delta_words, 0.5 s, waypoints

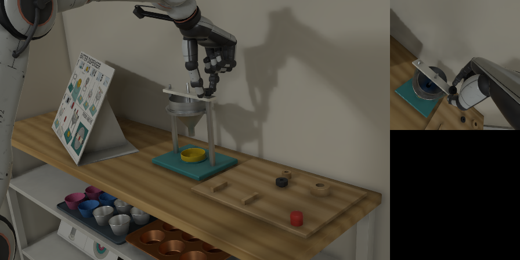R 7 305 1205, 1 100 0, 60 -1 80, 18, tips 20 39 177, 23 93 178, 9 63 99, -14 59 89, -30 57 80. Camera 539, -2 33 94, 100 8 0

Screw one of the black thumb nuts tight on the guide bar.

R right 0 tipaway 0 close 18t484515500i517486499m500500500r500500500l500500500
